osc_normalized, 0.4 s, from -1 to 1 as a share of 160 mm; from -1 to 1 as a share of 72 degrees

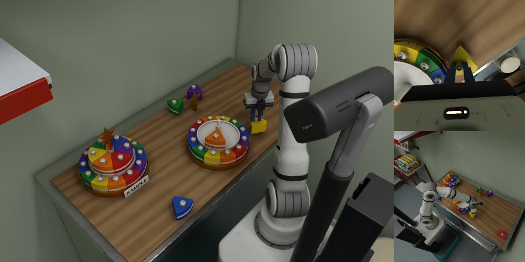R 402 -319 996, 0 0 -100, -63 -78 0, 18. Base. Camera -180 646 1941, 51 -53 -68, -72 -69 0

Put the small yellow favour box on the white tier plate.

[0.099, 0.248, 0.438, -0.002, -0.002, 0.070, 0.73, 0.000, 0.000, 0.000]
